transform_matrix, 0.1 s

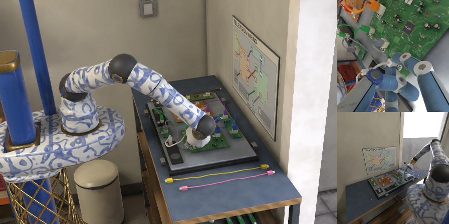R 474 -162 74, 4 72 -69, -3 -69 -72, 18, tips 0 28 103, 12 1 149, -12 2 149. Base. Camera 105 -1632 1053, 16 86 -49, 97 -22 -6
matrix: 0.999 -0.025 0.036 0.474 -0.044 -0.691 0.722 -0.162 0.007 -0.723 -0.691 0.074; gripper: 0.018; thumb: 0.000 0.028 0.103; index: 0.012 0.001 0.149; middle: -0.012 0.002 0.149
base: 0.000 0.000 0.000

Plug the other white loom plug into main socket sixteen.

matrix: 0.999 -0.025 0.037 0.474 -0.043 -0.740 0.672 -0.161 0.010 -0.673 -0.740 0.071; gripper: 0.003; index: 0.002 0.002 0.146; middle: -0.002 0.002 0.146
